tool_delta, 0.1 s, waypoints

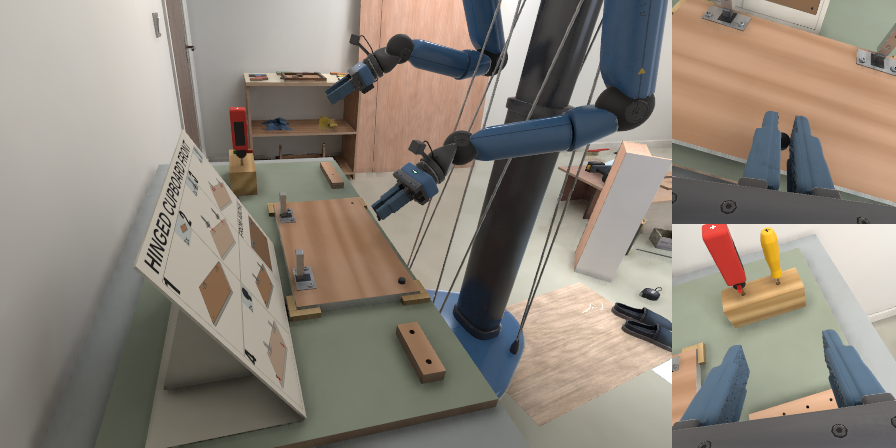R -2 217 1128, -82 57 -7, -9 0 100, 64. L 117 384 748, -76 57 -30, -36 0 93, 13. Base. Camera 483, 2 49 87, 100 -4 0

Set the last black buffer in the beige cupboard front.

R501499500500500500500 L489536492488500508487 B500501500
